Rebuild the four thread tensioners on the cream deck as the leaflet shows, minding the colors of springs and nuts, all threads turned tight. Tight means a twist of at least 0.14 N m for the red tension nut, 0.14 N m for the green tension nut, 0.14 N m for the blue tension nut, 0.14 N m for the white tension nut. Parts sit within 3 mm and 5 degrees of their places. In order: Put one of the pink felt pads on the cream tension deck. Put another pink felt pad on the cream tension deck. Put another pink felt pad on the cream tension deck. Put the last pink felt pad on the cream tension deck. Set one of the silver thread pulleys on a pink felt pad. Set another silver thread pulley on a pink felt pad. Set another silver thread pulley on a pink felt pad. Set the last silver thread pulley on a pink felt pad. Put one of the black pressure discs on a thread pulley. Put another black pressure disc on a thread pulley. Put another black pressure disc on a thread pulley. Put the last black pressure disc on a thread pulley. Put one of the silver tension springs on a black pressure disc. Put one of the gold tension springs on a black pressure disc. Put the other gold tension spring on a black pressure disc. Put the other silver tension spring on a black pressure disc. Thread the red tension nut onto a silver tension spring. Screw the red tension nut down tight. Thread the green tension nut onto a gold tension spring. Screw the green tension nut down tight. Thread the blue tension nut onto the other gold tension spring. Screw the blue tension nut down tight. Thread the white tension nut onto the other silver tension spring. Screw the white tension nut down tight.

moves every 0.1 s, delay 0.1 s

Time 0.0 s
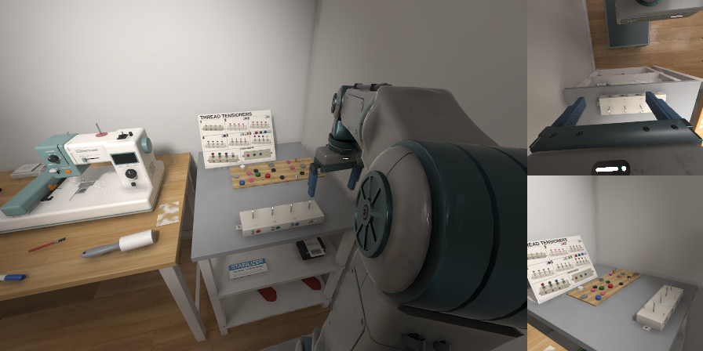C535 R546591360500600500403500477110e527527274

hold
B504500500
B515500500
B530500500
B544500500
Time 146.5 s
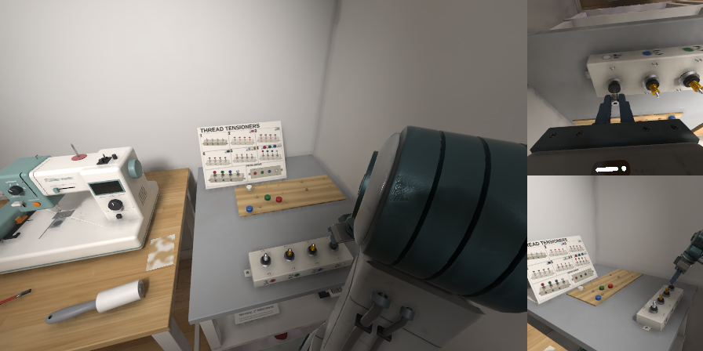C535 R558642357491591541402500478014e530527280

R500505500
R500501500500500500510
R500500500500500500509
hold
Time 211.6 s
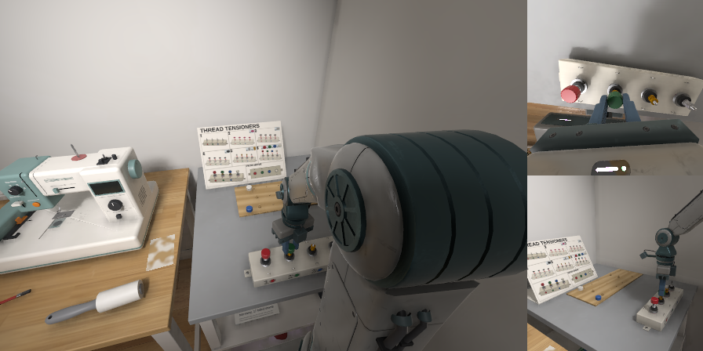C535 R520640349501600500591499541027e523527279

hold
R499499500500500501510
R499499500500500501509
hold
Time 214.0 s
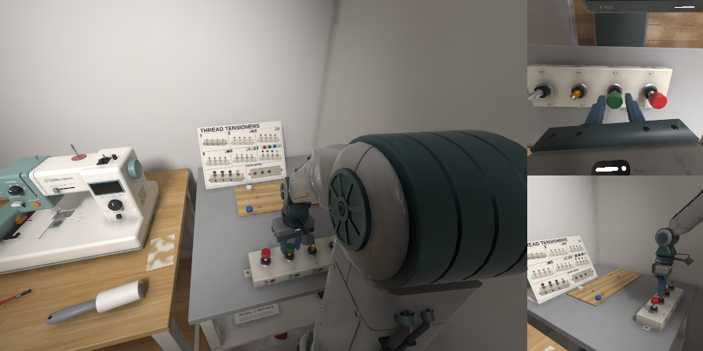C535 R520640349500600500413500450036e524527279

R500500500500442500500
R500500500500442500500
R500500500501443500500
R500500500501443500500
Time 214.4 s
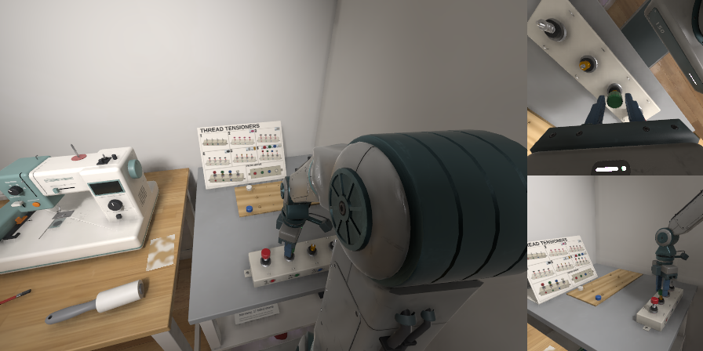C535 R520640349500600500478500402036e524527279

R500500500500442500500
R500500500500442499500
R501500500500442500500
R500500499500442500500
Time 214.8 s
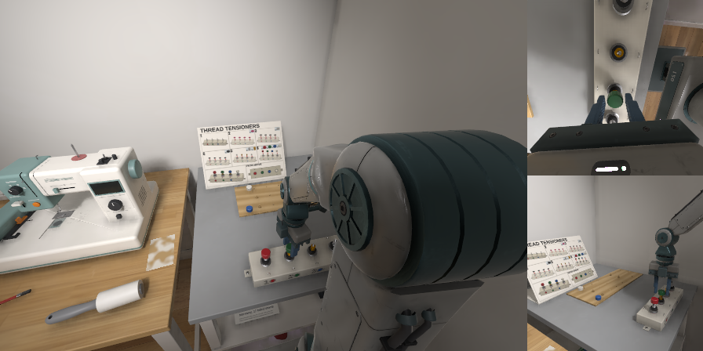C535 R520640349500600500556500417036e524527279

R500500500500442500500
R500500500500446500500
R500500500500465500500
R500500500
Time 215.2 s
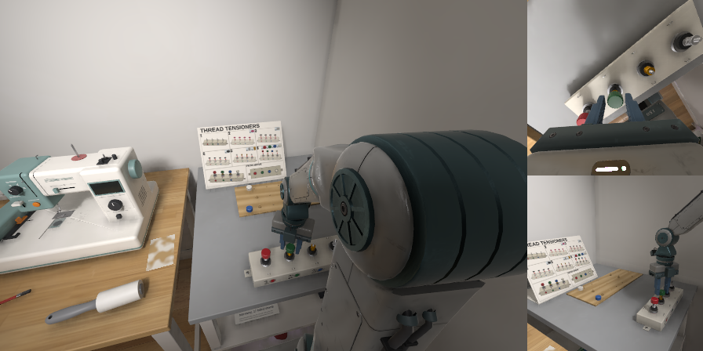C535 R520640349500600500598500480036e524527279

hold
R500500500500500500464
hold
hold
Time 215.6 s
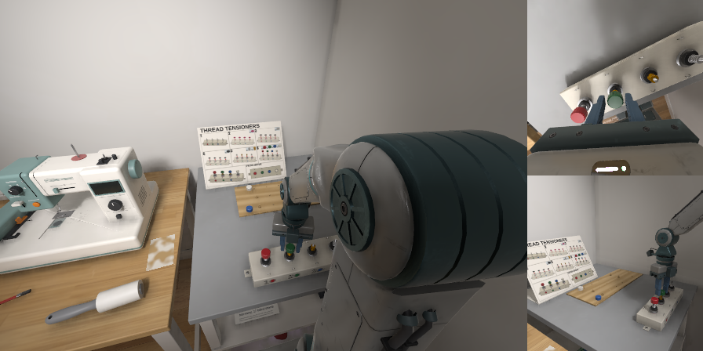C535 R520640349501600500599499485028e524527279

hold
R500500500500504500500
R500500500500523500500
R500500500500544500500
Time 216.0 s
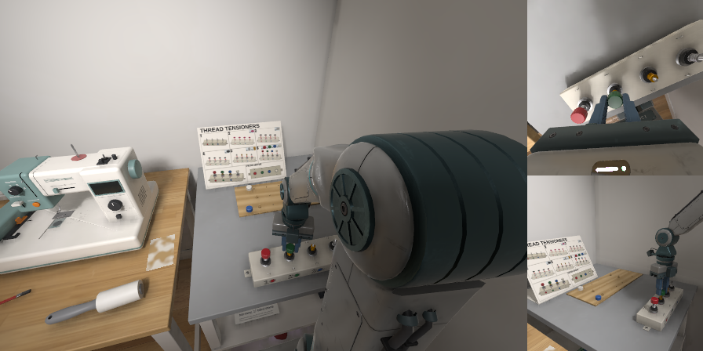C535 R520640349500600500596499473027e524527279

R500500500500555500500
R500499500500557500500
R500499500500558500500
R500499500500558500500
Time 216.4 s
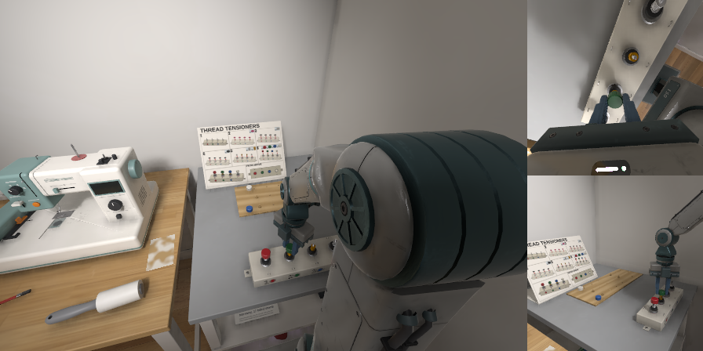C535 R520640349500600500548500412027e524527279

R500499500500558500500
R500499500500558500500
R500499499500558500500
R500499499500558500500
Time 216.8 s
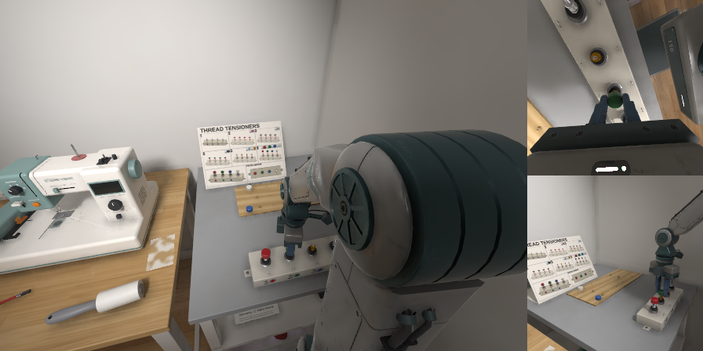C535 R520640349500600500469500405027e524527279

R500499499500558500500
R500499499500558500500
R500499499500558500500
R500499499500558500500
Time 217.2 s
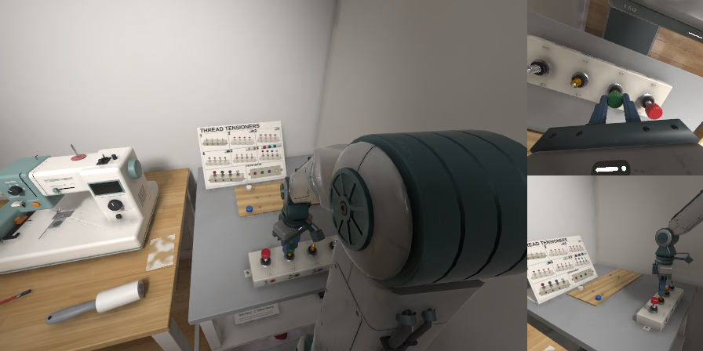C535 R520640349500600500409500458027e524527279

R500499499500558500500
R500499499500558500500
R500499499500558500500
R499499499500558500500
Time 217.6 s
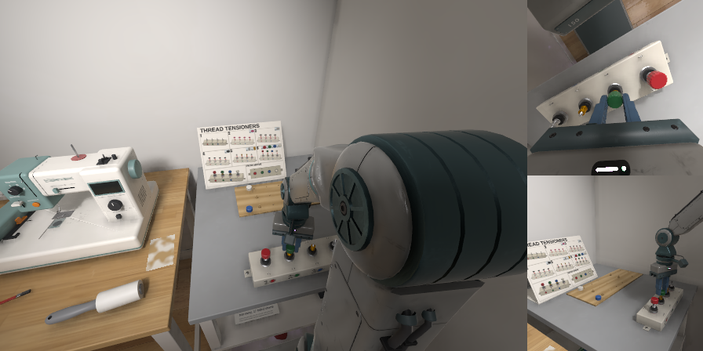C535 R520640349500600500404500528027e524527279

R499499499500557500500
R499499499500557500500
R499499499500558500500
R499499499500558500500e496501498
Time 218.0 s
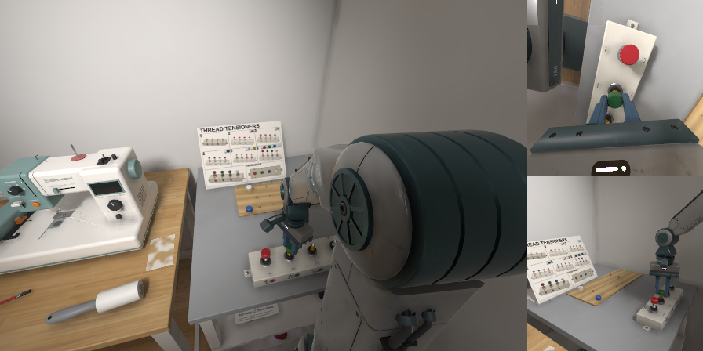C535 R520640349500600500464500593027e524527279

R499499499500558500500
R499499499500560500500
R499499499500559500500
R499499499500558500500
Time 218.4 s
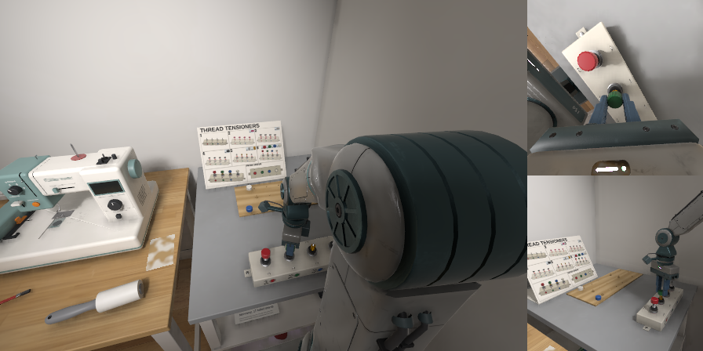C535 R520640349501600500534500594027e523527279

R499499500500558500500
R499499500500554500500
R499499500500535500500
hold
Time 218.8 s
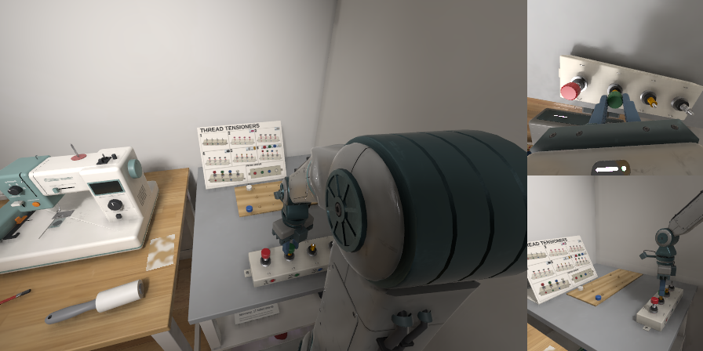C535 R520640349501600500590500543027e523527279

R499499500500503500500
hold
hold
R499499500500499500510
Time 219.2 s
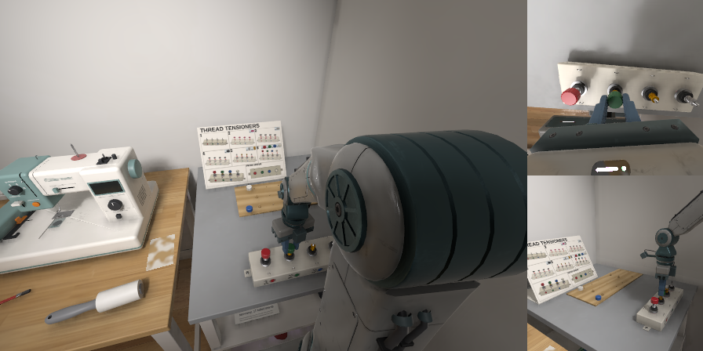C535 R520640349501600500593500538027e523527279

hold
hold
hold
R501500500500496501500
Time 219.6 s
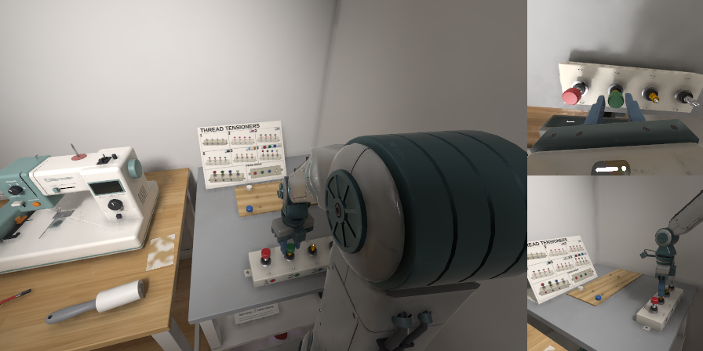C535 R520639349501600500592499538037e523527279

R500500500500477500500
R500500500500456500500
R500500500500445500500
R500500500500443500500
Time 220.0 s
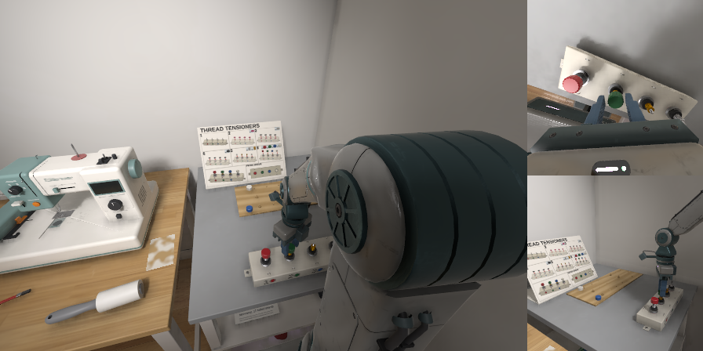C535 R520639349500600500570500572037e523527279

R500500500500442500500
R500500500500442500500
R500500500500442500500
R500500500500442500500
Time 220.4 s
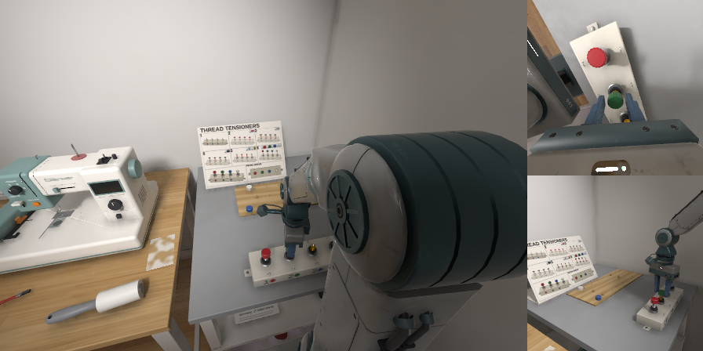C535 R520639349500600500495500600037e524527279

R500499500500442500500
R500500500500442500500
R500500500500442500500
R500500500499442500500
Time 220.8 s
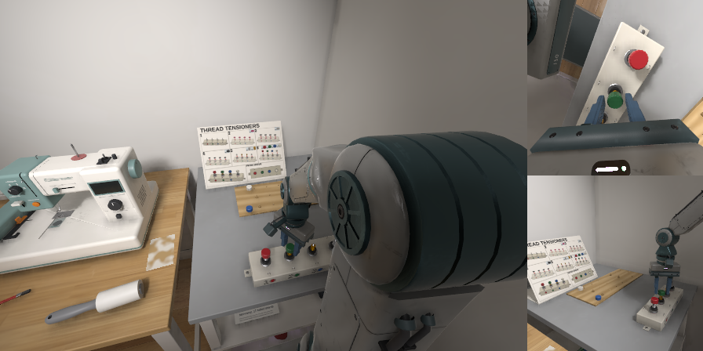C535 R520639349500600500417500556037e524527279

R500500500500443500500
R500500500500442500500
R500500499500442500500
R501500500500442499500
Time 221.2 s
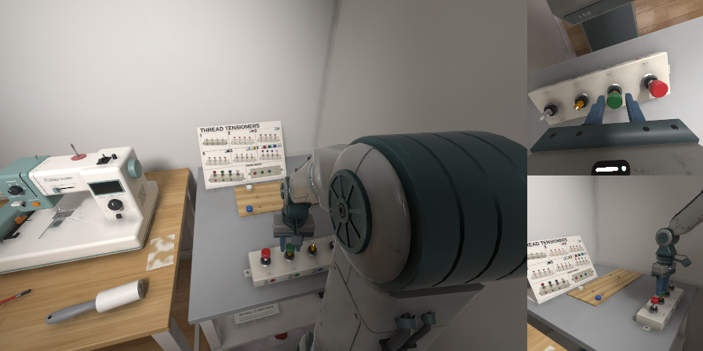C535 R520639349500600500401500488037e524527279

R500500500500442500500
R500499500500442500500
R500500500500443500500
R500500500500442500500
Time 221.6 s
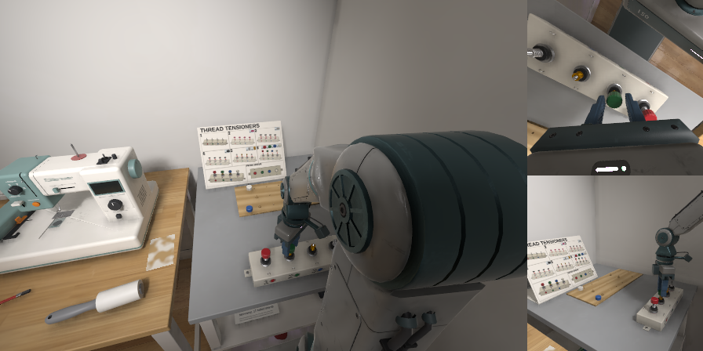C535 R520639349500600500449500414037e524527279

R500500500500442500500
R501500500500442500500
R500500500500442500500
R500500500500442500500
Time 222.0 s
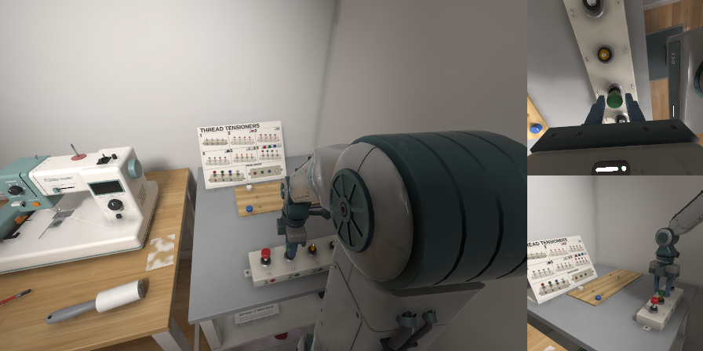C535 R520639349500600500519500402037e524527279

R500500500501443500500
R500500500501443500500
R500499500500442500500
R500499501500445500500
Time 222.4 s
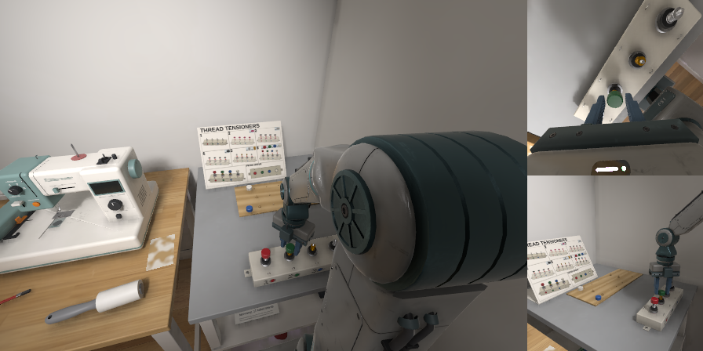C535 R520639349500600500590500455037e524527279

R500500500500465500500
R500500499500486500500
hold
R500500500500500500463
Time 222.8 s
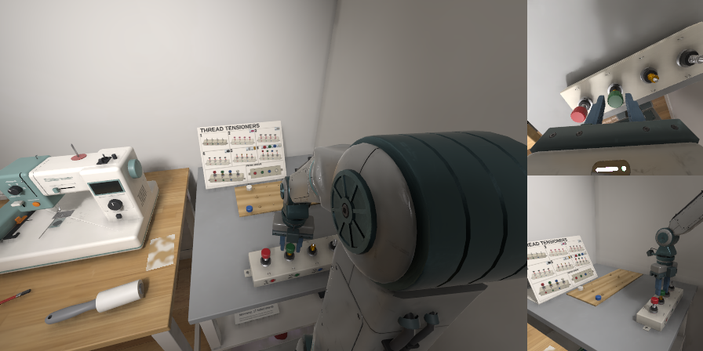C535 R520639349500600500599500486037e525527279

hold
hold
hold
R500500500500504500500
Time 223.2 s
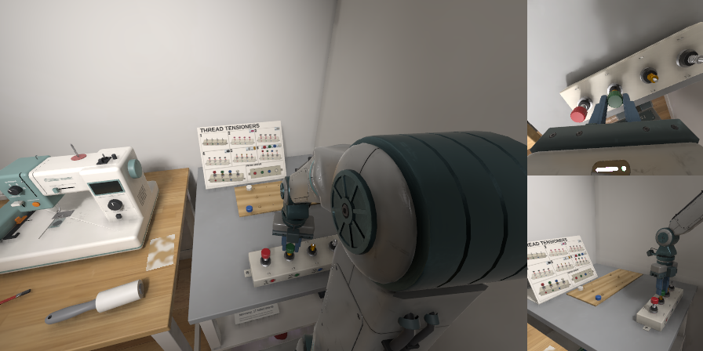C535 R520639349500600500599500485027e524527279

R500500500500523500500
R500500500500543500500
R500500500500554500500
R500500500500557500500
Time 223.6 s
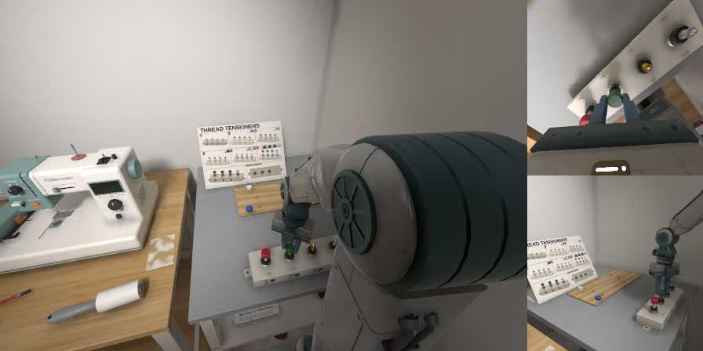C535 R520639349500600500585500448027e524527279

R500500500500558500500
R500500500500557500500
R500500500500557500500
R500500500500557500500
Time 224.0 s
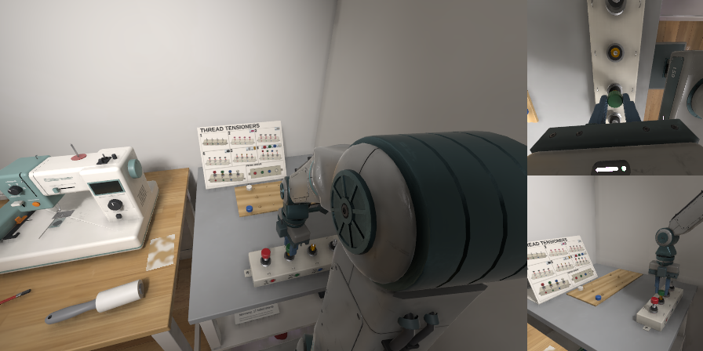C535 R520639349500600500511500401027e524527279

R501500499500558500500
R501500499500557500500
R500500499500557500500
R500500499500557500500
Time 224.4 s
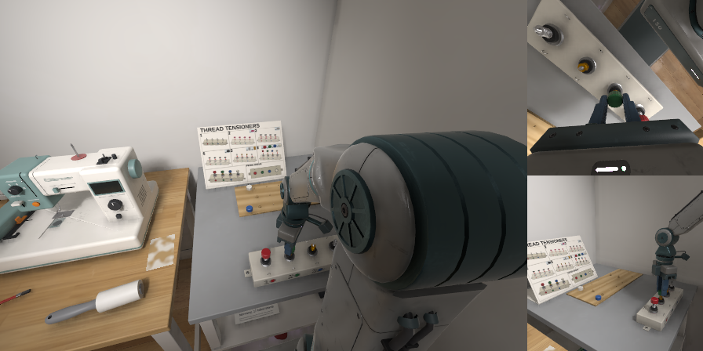C535 R520639349500600500436500423027e524527279

R500500499500558500500
R500500499500558500500
R500500498500557500500
R500500498500557500500
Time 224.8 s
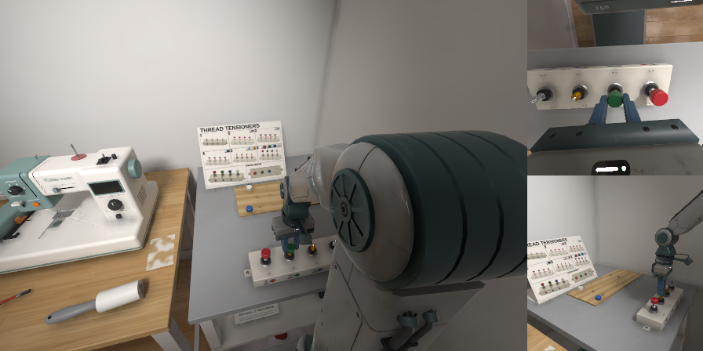C535 R520639349500600500400500494027e524527279

R500500498500557500500
R499500498500557500500
R499500498500557500500
R499500498500557501500
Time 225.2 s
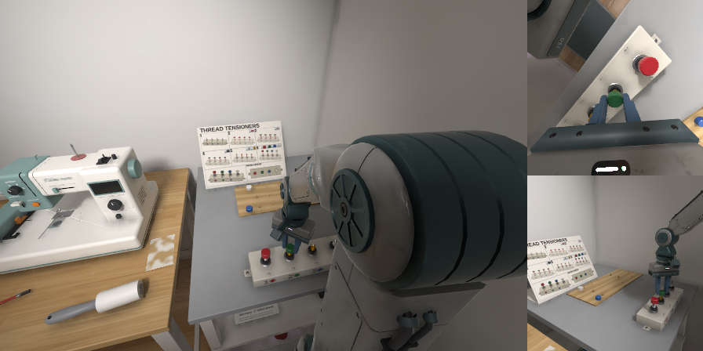C535 R520639349501600500427500568027e524527279

R499500499500557501500
R499500499500557500500e496500500
R499500499500558500500
R499500499500561501500
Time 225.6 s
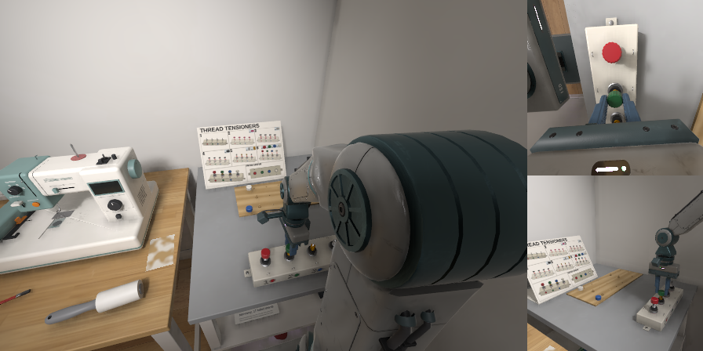C535 R520639349501600500496500600027e524527279

R499500499500560500500
R499500499500554500500
R499500500500536500500
hold
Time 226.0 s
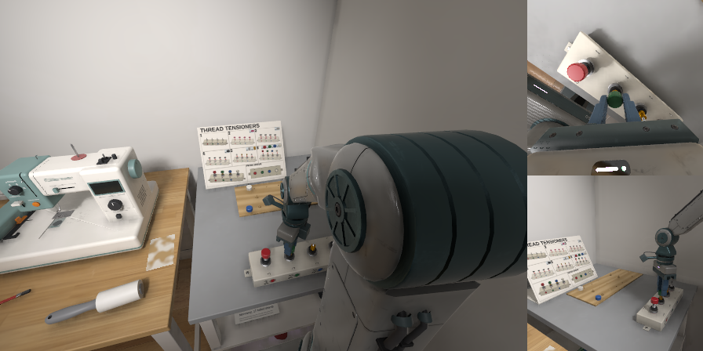C535 R520640349500600500562500578027e523527279

R500500499500504500500
hold
hold
R500500499500501500510
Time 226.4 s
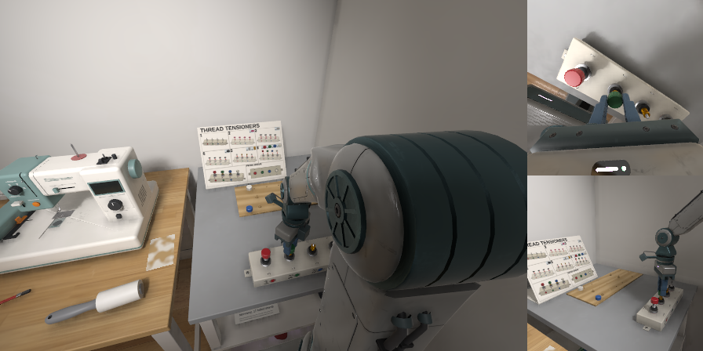C535 R520639349500600500565500576027e523527279

hold
hold
hold
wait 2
R497489505500496500500
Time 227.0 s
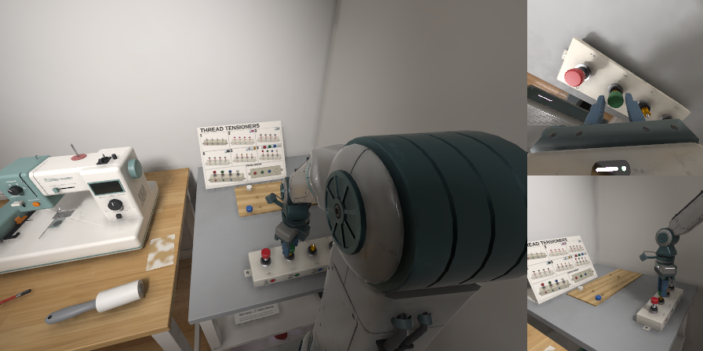C535 R520640349500600500565500576037e523527279

R493479512500491500500
R487479522500477500500
R482488530500462500500
R480495535500454500500
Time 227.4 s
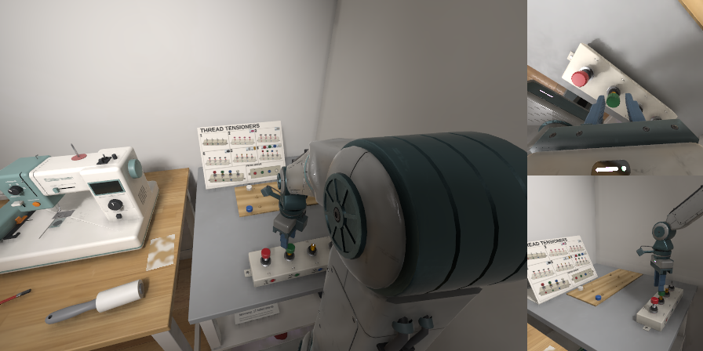C535 R517633354500600500553499585037e523527280

R479497536500453500500
R479498536500454500500
R480499536500454500500e515509540
R480500535500453501500
